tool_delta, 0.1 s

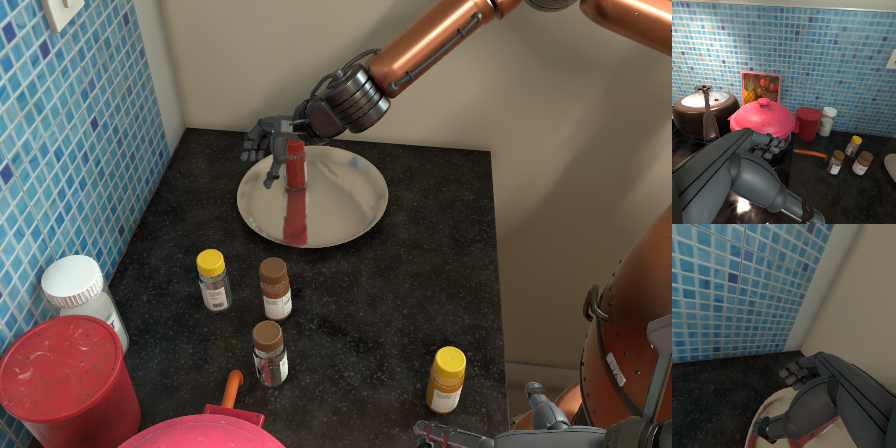R -121 618 737, -44 87 -22, -52 -5 85, 57, tips 13 4 105, 18 74 105, 3 74 105, -10 75 102. L 116 466 247, -22 63 74, 93 -8 35, 81, tips 13 10 103, 18 -89 104, 3 -89 105, -11 -90 102. Camera 771, 0 71 71, 100 0 0

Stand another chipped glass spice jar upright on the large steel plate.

R536468521506501489501t500500500i500500500m500501500r500500500 L500500500
